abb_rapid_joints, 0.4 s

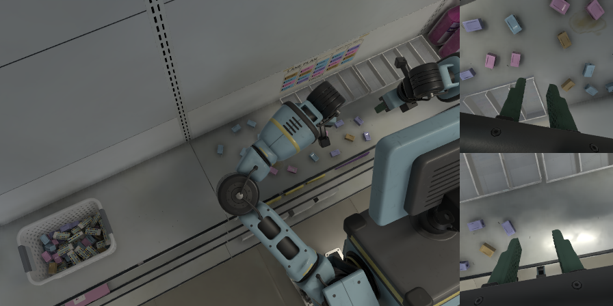R joints 124 45 -76 120 -83 102 -105, 434 -185 1094, 17 0 -99, 1 -100 0, 44. L joints 132 25 -85 100 -79 98 -134, 479 82 1111, 12 0 -99, 49 87 6, 30. Torso joints 429. Base. Camera 177 485 2136, 30 -16 -94, -44 -90 1
T_ROB_R: MoveAbsJ [124.4,45.0,-76.2,119.7,-82.8,102.2,-105.0], vmax, fine, tool0;
T_ROB_R: g_MoveTo 43.7;
T_ROB_L: MoveAbsJ [131.7,25.4,-85.0,99.6,-78.7,97.8,-134.0], vmax, fine, tool0;
T_ROB_L: g_MoveTo 29.9;
Set_torso [428.7];
Set_base [0.0,0.0,0.0];

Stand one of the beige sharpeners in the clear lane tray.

T_ROB_R: MoveAbsJ [124.6,45.0,-76.1,119.8,-82.7,102.3,-104.9], vmax, fine, tool0;
T_ROB_L: MoveAbsJ [126.4,30.6,-88.8,93.1,-88.0,92.5,-158.9], vmax, fine, tool0;
Set_torso [427.7];
Set_base [0.0,0.2,0.0];
